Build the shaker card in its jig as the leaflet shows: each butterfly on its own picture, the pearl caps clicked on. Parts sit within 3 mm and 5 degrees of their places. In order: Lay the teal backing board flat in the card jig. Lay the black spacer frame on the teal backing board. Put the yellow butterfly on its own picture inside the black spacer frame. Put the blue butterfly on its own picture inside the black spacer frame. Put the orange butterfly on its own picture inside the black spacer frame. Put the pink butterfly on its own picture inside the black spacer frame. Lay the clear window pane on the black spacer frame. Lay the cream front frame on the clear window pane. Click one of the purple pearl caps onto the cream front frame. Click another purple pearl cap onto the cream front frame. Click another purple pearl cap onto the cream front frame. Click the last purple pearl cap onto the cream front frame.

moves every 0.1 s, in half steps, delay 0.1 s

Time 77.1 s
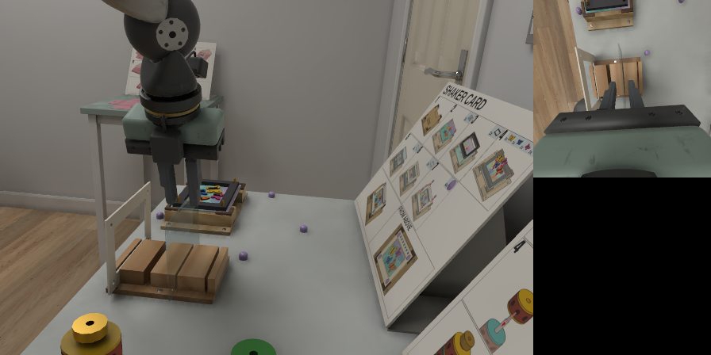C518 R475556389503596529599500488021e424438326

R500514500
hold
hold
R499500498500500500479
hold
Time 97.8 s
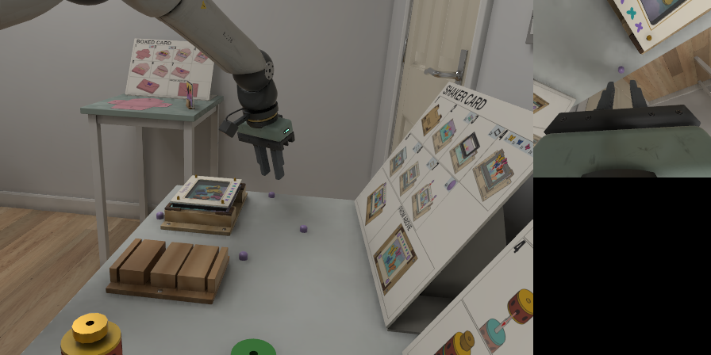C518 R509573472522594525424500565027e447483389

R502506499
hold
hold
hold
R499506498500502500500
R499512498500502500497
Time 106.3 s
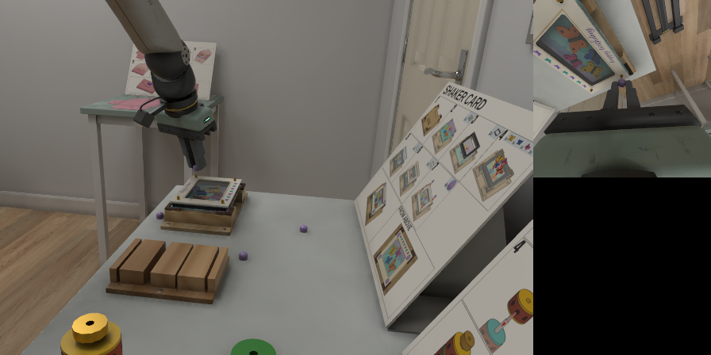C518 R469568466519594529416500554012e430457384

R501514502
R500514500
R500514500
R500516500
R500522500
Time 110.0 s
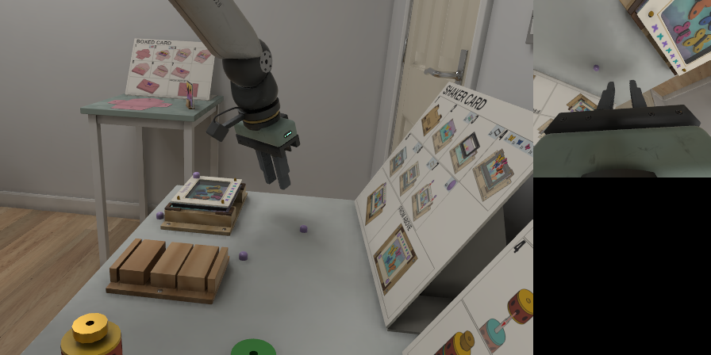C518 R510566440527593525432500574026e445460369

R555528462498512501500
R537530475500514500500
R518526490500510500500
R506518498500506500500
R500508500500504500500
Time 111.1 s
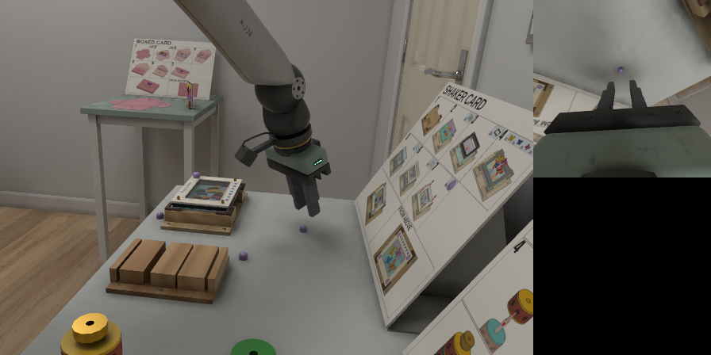C518 R523575431528594520441500581026e452468369

R499530498
R499530496
R499524498
R500516500
R500510500
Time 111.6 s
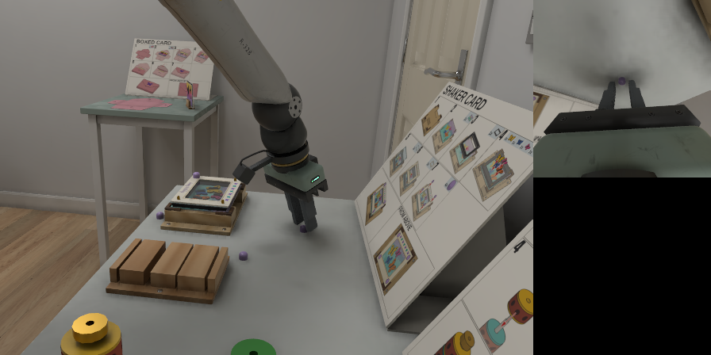C518 R523582431528594520441500581023e453471371

hold
hold
R500500500500502500476
hold
hold
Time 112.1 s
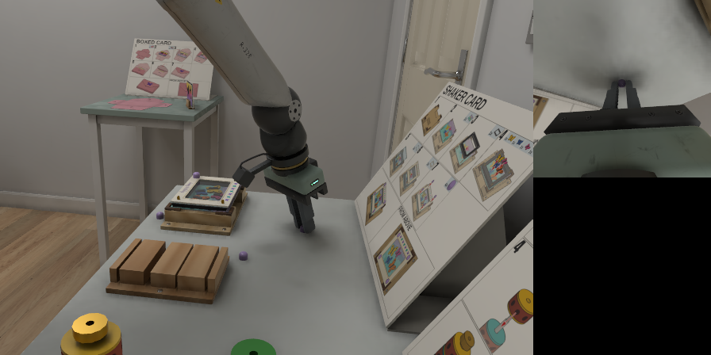C518 R523583431528594520442500581013e454472371

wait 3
R498488501500496500500
R494476505500494500500
R482466519502490499500
R464460535502488499500
R447462552503488497500
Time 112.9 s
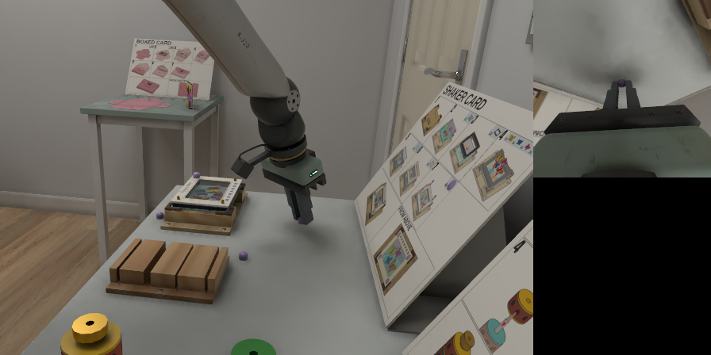C518 R522579432528594521439500580013e452469370

R433468567503488497500
R427472572502490499500e464478526
R427472572500490500500
R429472571498488501500
R430476569497488503500
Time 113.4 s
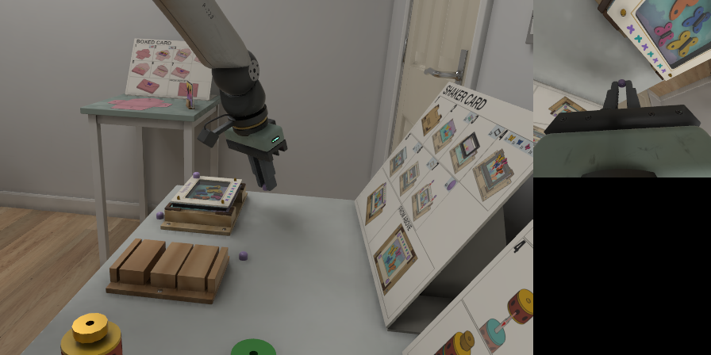C518 R505570448527593526431500572013e443462376

R442486559497488503500
R456498544497488503500
R476508524498490501500
R489512509500492500500
hold
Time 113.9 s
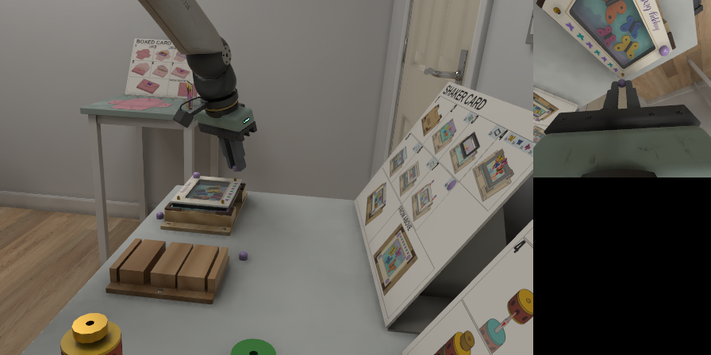C518 R490567464522594526423501564013e438463383

hold
hold
R503504500
R503510500
R501516502
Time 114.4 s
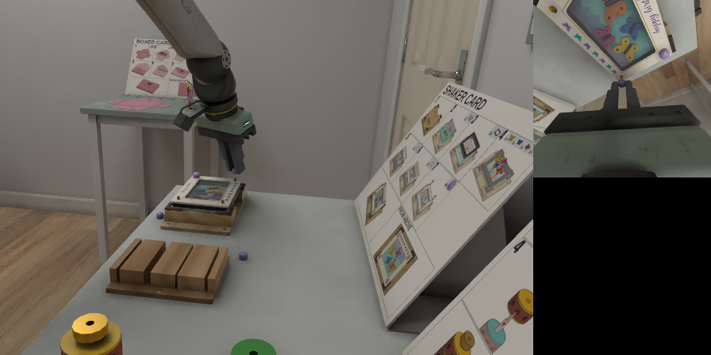C518 R489568464522594527422501562013e438463383

R501516502
R501518502
R500518500
R500516500
R500514500
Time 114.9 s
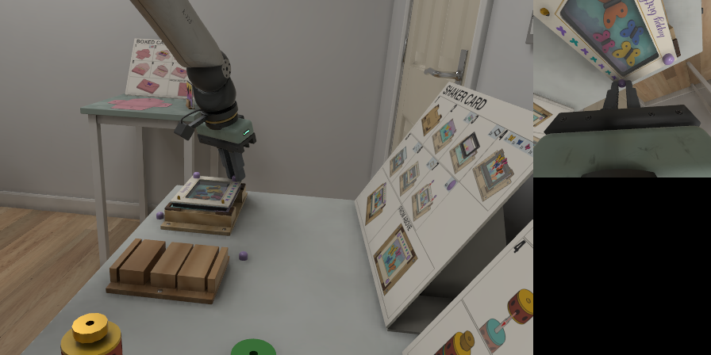C518 R490572464522594527422501562013e439465384

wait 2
R500506500
R500496500
hold
R500496500
hold
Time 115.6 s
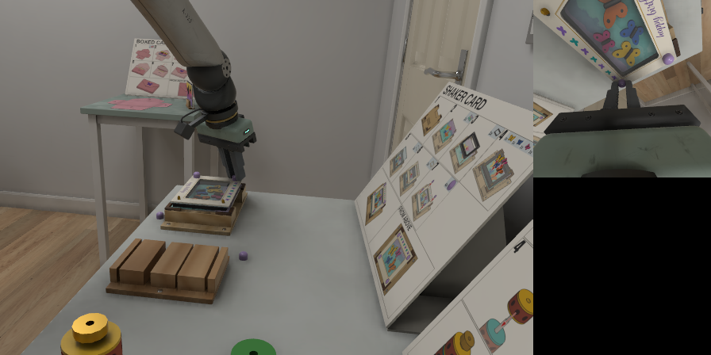C518 R490572464522594527422501562013e439465384

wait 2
R500500500
R500502500500500500511
hold
R500500500
R502490499501504502500
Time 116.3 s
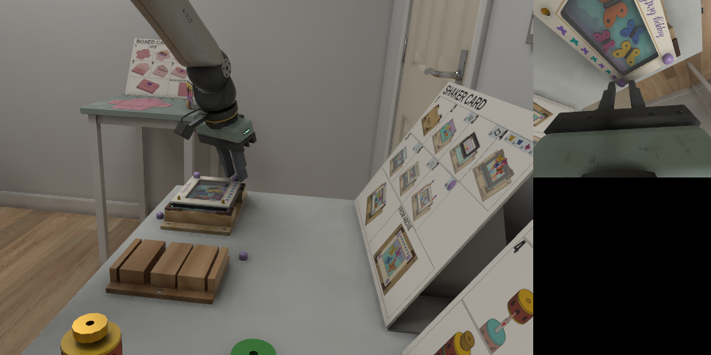C518 R490572464522594527422501562024e439465384

R502480493501506502500
R503474470500510500500
R505476445502512499500
R509488420503512500500
R513500400503512500503
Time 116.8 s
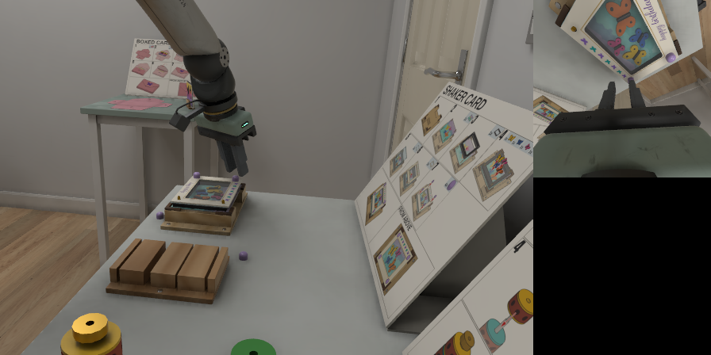C518 R490567458524593526426500568024e437459380

R514506392502510499500
R513506390499510498500
R516508390496512501500
R514508392497512503500
R513508393495512504500e509482444
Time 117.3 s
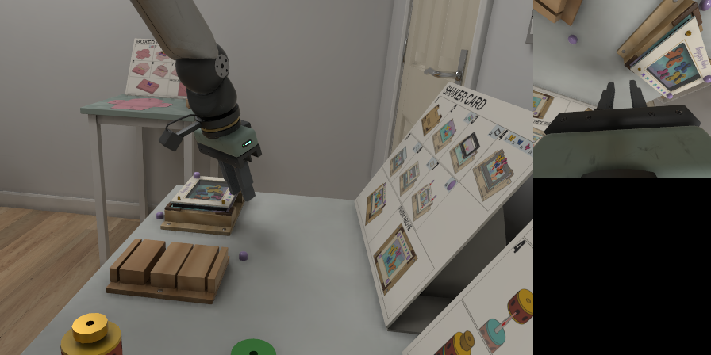C518 R494568429527593524434500575027e435450366

R512510399494512505500e512488447
R509518420497512505500e512496468
R506524447498512504500
R503524473497510503500
R502520490497508503500
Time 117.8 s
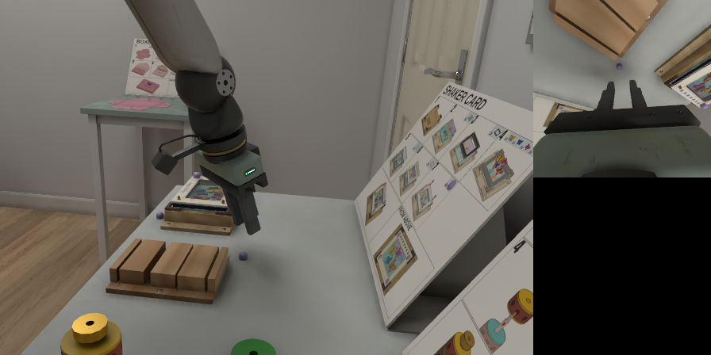C518 R497572404526595518444500583027e438447356

R500510500
hold
R500500500
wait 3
R499506498
R499514498502500499497
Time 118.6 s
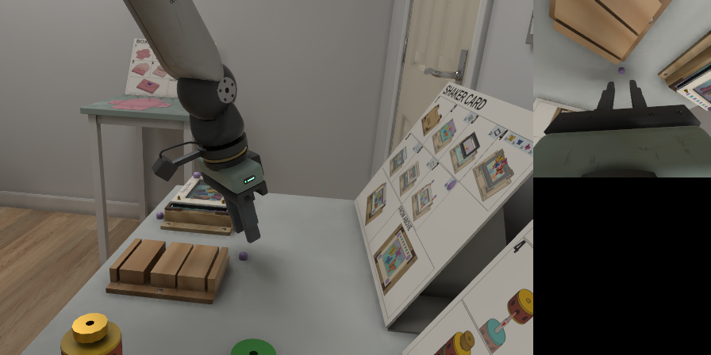C518 R497574404525595516446500584027e439448358

R497524500
R497528500
R499528498
R500524500
R500516500
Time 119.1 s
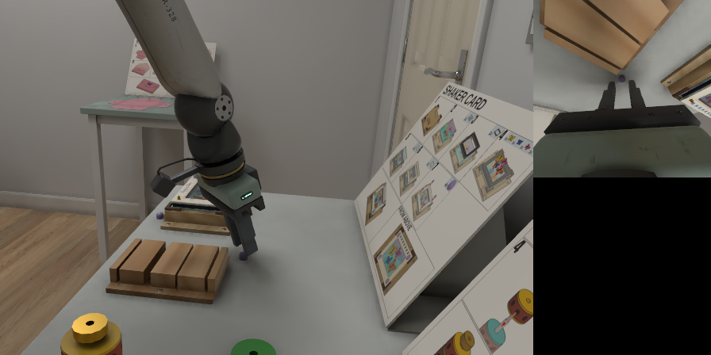C518 R497581404526595517446500584024e441451360

R500510500
R500504500
hold
R500500500500500500476
hold
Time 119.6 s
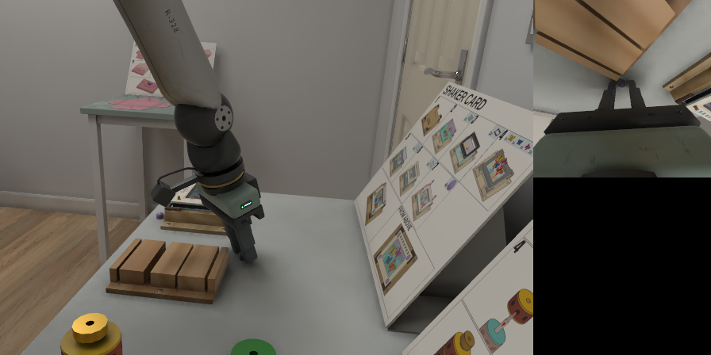C518 R497583404526595517446500584024e442452362

hold
hold
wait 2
R500488503500498500500
R498476507502496499500
R493464519502492496500
